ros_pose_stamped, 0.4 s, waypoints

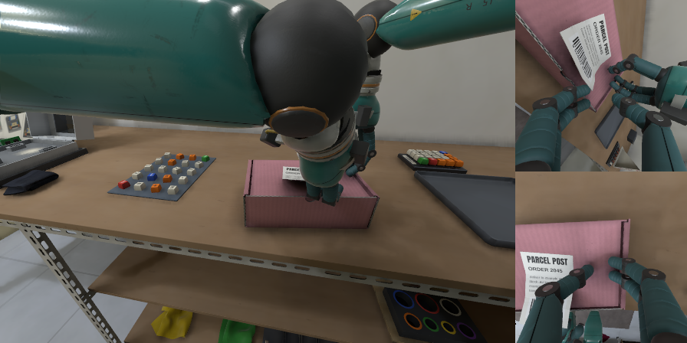R 567 -174 91, 4 0 -100, -1 -100 0, 21, tips 0 -19 146, 12 18 147, -12 18 147. L 481 -127 124, 64 -43 -63, 52 -36 78, 30, tips 0 24 146, 12 -23 147, -12 -23 147. Base. Head 0 28. Camera 198 0 275, 88 0 -47, 0 -100 0
right_pose: {position: {x: 0.5667, y: -0.1738, z: 0.0909}, orientation: {x: 1.000, y: -0.005, z: 0.022, w: 0.002}}
right_gripper: {position: 0.0205}
right_thumb: {thumb_x: 0.0000, thumb_y: -0.0193, thumb_z: 0.1457}
right_index: {index_x: 0.0115, index_y: 0.0182, index_z: 0.1467}
right_middle: {middle_x: -0.0115, middle_y: 0.0183, middle_z: 0.1467}
left_pose: {position: {x: 0.4808, y: -0.1274, z: 0.1237}, orientation: {x: 0.800, y: 0.419, z: 0.203, w: 0.378}}
left_gripper: {position: 0.0302}
left_thumb: {thumb_x: 0.0000, thumb_y: 0.0241, thumb_z: 0.1456}
left_index: {index_x: 0.0115, index_y: -0.0232, index_z: 0.1472}
left_middle: {middle_x: -0.0115, middle_y: -0.0232, middle_z: 0.1470}
base: {forward: 0.0000, left: 0.0000, turn_left: 0.000}
head: {pan: 0.002, tilt: 0.489}

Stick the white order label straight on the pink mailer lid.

right_pose: {position: {x: 0.5667, y: -0.1751, z: 0.0839}, orientation: {x: 1.000, y: -0.005, z: 0.021, w: 0.006}}
right_gripper: {position: 0.0238}
right_thumb: {thumb_x: 0.0000, thumb_y: -0.0234, thumb_z: 0.1467}
right_index: {index_x: 0.0115, index_y: 0.0181, index_z: 0.1469}
right_middle: {middle_x: -0.0115, middle_y: 0.0169, middle_z: 0.1467}
left_pose: {position: {x: 0.4955, y: -0.1223, z: 0.1195}, orientation: {x: 0.795, y: 0.432, z: 0.201, w: 0.375}}
left_thumb: {thumb_x: 0.0000, thumb_y: 0.0242, thumb_z: 0.1456}
left_index: {index_x: 0.0115, index_y: -0.0229, index_z: 0.1463}
left_middle: {middle_x: -0.0115, middle_y: -0.0236, middle_z: 0.1469}
base: {forward: -0.0002, left: 0.0000, turn_left: 0.000}
